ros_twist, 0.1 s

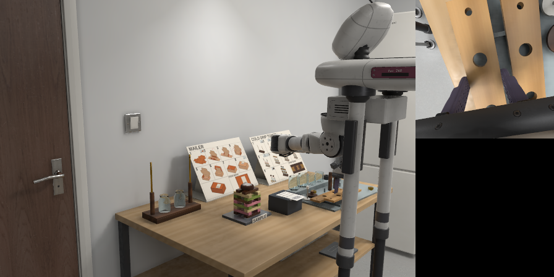R 394 -397 836, 1 17 -98, 100 -7 0, 53. Base. Camera -399 1338 1419, 69 -70 -17, -71 -70 -1

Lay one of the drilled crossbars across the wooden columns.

twist: {linear: {x: 0.075, y: 0.100, z: 0.118}, angular: {x: 0.00, y: 0.00, z: 0.00}}
gripper: {position: 0.043}
cmd_vel: {linear: {x: 0.000, y: 0.000}, angular: {z: 0.00}}
